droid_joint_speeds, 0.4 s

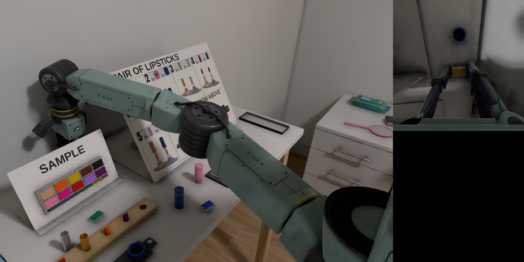R joints 21 101 -88 43 -87 93 -68, 938 14 24, 11 0 -99, 99 0 11, 38. Torso joints 574. Base. Camera 244 354 529, 52 -68 -51, -78 -62 2

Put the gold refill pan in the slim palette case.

[0.00, 0.00, 0.00, 0.00, 0.00, 0.00, 0.00, 0.78, 0.000, 0.000, 0.000, 0.000]
